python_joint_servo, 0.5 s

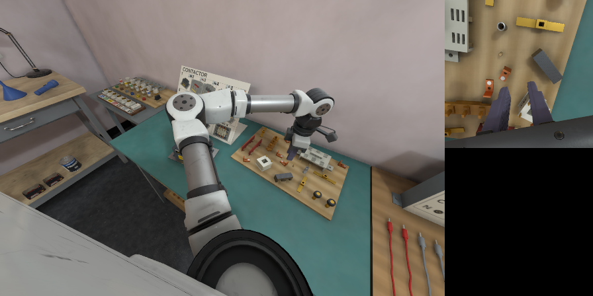R joints -44 105 87 110 75 88 23, 693 -96 107, 0 0 -100, -100 -2 0, 25. Torso joints 610. Base. Head 20 47. Camera 245 27 551, 64 23 -73, 34 -94 0
arm.servo_j([-0.773, 1.826, 1.513, 1.913, 1.308, 1.540, 0.409])
arm.gripper.move(0.025)
torso.move(0.610)
base.move(0.000, 0.000, 0.000)
head.move(0.345, 0.820)

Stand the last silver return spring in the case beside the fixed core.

arm.servo_j([-0.556, 1.802, 1.591, 1.823, 1.356, 1.491, 0.272])
